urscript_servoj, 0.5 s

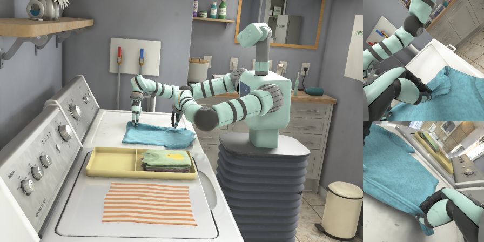R joints 68 28 -32 62 107 -100 -16, 591 -90 16, -1 -7 -100, 17 98 -7, 0, tips 14 35 103, 18 47 105, 4 48 104. L joints 72 42 -65 114 86 -56 24, 403 -48 30, 3 -16 -99, -22 96 -16, 0, tips 12 -34 105, 18 -41 105, 4 -42 105. Torso joints 269. Base. Camera 578 1731 529, -11 -96 -26, -99 9 8
servoj([1.1783, 0.4849, -0.5583, 1.0890, 1.8729, -1.7425, -0.2778]) # right
rq_move(255) # right
set_thumb([0.014, 0.035, 0.103]) # right
set_index([0.018, 0.047, 0.105]) # right
set_middle([0.004, 0.048, 0.104]) # right
servoj([1.2582, 0.7336, -1.1350, 1.9905, 1.5059, -0.9830, 0.4147]) # left
rq_move(255) # left
set_thumb([0.012, -0.034, 0.105]) # left
set_index([0.018, -0.041, 0.105]) # left
set_middle([0.004, -0.042, 0.105]) # left
set_torso([0.269])
set_base([0.000, 0.000, 0.0000])

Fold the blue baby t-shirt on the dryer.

set_thumb([0.014, 0.045, 0.099]) # right
set_index([0.017, 0.037, 0.101]) # right
set_middle([0.004, 0.044, 0.102]) # right
servoj([1.2936, 0.7062, -1.1572, 2.0373, 1.3668, -1.0829, 0.7273]) # left
rq_move(214) # left
set_thumb([0.013, -0.025, 0.104]) # left
set_index([0.019, -0.055, 0.106]) # left
set_middle([0.004, -0.053, 0.105]) # left
